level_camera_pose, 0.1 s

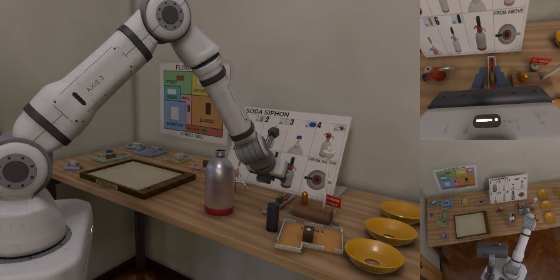R 213 323 975, 47 56 68, 82 0 -57, 23. Base. Camera 422, 0 21 98, 100 -2 0
R553581494547556568582500443023 B500500500

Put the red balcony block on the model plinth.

R555586495547557567581501442023
